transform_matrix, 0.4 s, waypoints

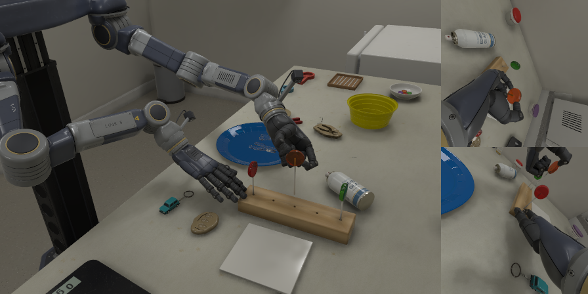R 578 -27 807, 12 0 -99, 99 0 12, 31, tips 56 104 74, 27 143 96, 4 157 98, -18 146 97, -39 121 88. L 799 -19 965, 34 -94 -1, -70 -26 67, 20, tips 17 -23 106, 17 -71 107, 6 -45 63, -10 -43 56, -22 -42 51. Camera 1050 -688 1421, -47 72 -51, 85 52 -5
right matrix: 0.001 0.993 0.122 0.578 1.000 -0.001 0.001 -0.027 0.001 0.122 -0.993 0.807; gripper: 0.031; thumb: 0.056 0.104 0.074; index: 0.027 0.143 0.096; middle: 0.004 0.157 0.098; ring: -0.018 0.146 0.097; little: -0.039 0.121 0.088
left matrix: 0.631 -0.698 0.338 0.799 0.219 -0.258 -0.941 -0.019 0.744 0.668 -0.010 0.965; gripper: 0.020; thumb: 0.017 -0.023 0.106; index: 0.017 -0.071 0.107; middle: 0.006 -0.045 0.063; ring: -0.010 -0.043 0.056; little: -0.022 -0.042 0.051

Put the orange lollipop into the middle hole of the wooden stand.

right matrix: 0.001 0.994 0.106 0.578 1.000 -0.001 0.000 -0.028 0.000 0.106 -0.994 0.804; gripper: 0.029; index: 0.026 0.142 0.097; middle: 0.004 0.152 0.104; ring: -0.018 0.147 0.096; little: -0.040 0.123 0.085
left matrix: 0.625 -0.700 0.346 0.803 0.227 -0.261 -0.938 -0.018 0.747 0.665 -0.004 0.950; gripper: 0.005; thumb: 0.017 -0.030 0.104; index: 0.018 -0.064 0.105; ring: -0.011 -0.043 0.056
